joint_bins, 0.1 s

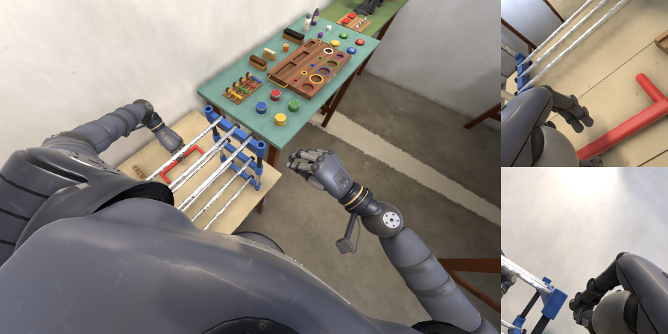R joints 7 44 -43 131 115 -16 -76, 344 24 349, 25 83 -50, 15 48 87, 0, tips 13 41 124, 24 47 125, 6 51 124, -10 41 61, -21 40 55. L joints 15 58 -30 55 100 -87 -132, 344 507 49, 0 0 -100, 29 96 0, 36, tips 14 -21 125, 23 -72 126, 6 -73 125, -10 -40 66, -21 -39 60. Torso joints 759. Base. Head 25 63. Camera 107 27 750, 41 19 -89, 42 -91 0

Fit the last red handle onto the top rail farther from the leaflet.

128 128 128 128 128 128 128 0 128 128 128 128 128 128 128 128 128 128 128 128 128 128 128 129 125 127 123 126 129 125 97 128 128 128 128 128 128 128 128 128 128 128 128 128 128 128 128 128 128 128 128 128
